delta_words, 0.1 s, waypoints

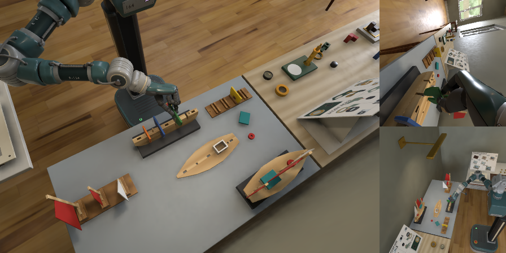R -18 681 399, 39 76 -52, 85 -8 51, 0, tips 15 37 124, 16 53 126, 6 45 62, -10 43 55, -22 42 50. Base. Camera 825, 5 89 45, 100 -6 0

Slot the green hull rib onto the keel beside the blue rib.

R down 6 cw 1 tipright 1t501511497i502489495m500499501r500499500l501500500 B500500500
